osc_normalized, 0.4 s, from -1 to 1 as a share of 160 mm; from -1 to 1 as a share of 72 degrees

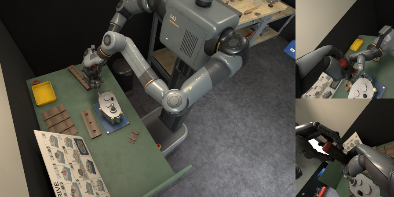R 465 -177 1084, -19 98 0, 98 19 0, 5, tips 17 36 124, 24 58 124, 6 57 124, -14 58 121. L 470 -201 1140, 0 0 -100, -85 53 0, 21, tips 17 -29 123, 25 -68 124, 6 -66 124, -13 -41 65. Base. Camera 698 392 1807, -42 -39 -82, -77 62 10

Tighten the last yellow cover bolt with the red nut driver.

[0.000, 0.000, 0.000, 0.000, 0.000, 0.000, 0.89, 0.000, 0.000, 0.000, 0.000, 0.000, 0.000, 0.000, 0.000, 0.000, 0.000, 0.000, 0.000, 0.001, -0.007, -0.001, 0.001, 0.000, -0.568, 0.99, 0.000, -0.014, -0.002, -0.006, 0.025, -0.007, 0.000, 0.017, -0.006, 0.000, 0.000, -0.016, 0.000, 0.000, 0.000]
